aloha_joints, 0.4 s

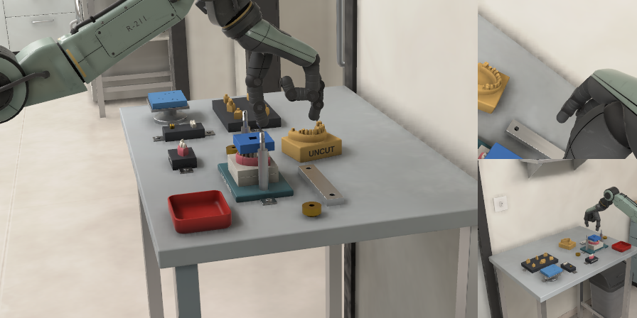R joints 1 35 82 -6 -79 8, 795 -16 125, 2 -1 -100, 99 -17 2, 43, tips 19 14 149, 19 99 150, 8 53 89, -13 48 80. Torso joints 677. Camera 296 -1141 495, 32 88 -34, 93 -36 -4
[0.022, 0.614, 1.429, -0.096, -1.386, 0.131, 0.37, 0.019, 0.014, 0.149, 0.019, 0.099, 0.150, 0.008, 0.053, 0.089, -0.013, 0.048, 0.080, 0.677]

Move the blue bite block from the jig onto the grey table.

[-0.041, 0.510, 1.581, -0.124, -1.459, 0.173, 0.40, 0.019, 0.012, 0.148, 0.019, 0.101, 0.150, 0.008, 0.053, 0.090, -0.013, 0.048, 0.079, 0.677]
